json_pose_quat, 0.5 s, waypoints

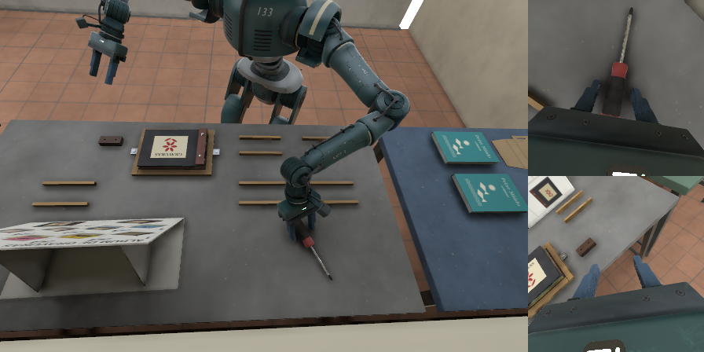R 452 -358 998, 70 0 -71, 0 -100 0, 60. L 522 449 883, 22 39 -89, 86 -50 -1, 56. Base. Camera 814 436 1583, -48 -21 -85, -51 86 7
{"right": {"position": [0.452, -0.358, 0.998], "rotation": [0.001, 0.925, -0.001, 0.381], "gripper": 0.060}, "left": {"position": [0.522, 0.449, 0.883], "rotation": [0.117, -0.844, -0.484, -0.197], "gripper": 0.056}, "base": [0.000, 0.000, 0.000]}

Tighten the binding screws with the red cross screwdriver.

{"right": {"position": [0.452, -0.358, 0.999]}, "left": {"position": [0.522, 0.450, 0.882], "rotation": [0.223, -0.780, -0.444, -0.379]}}
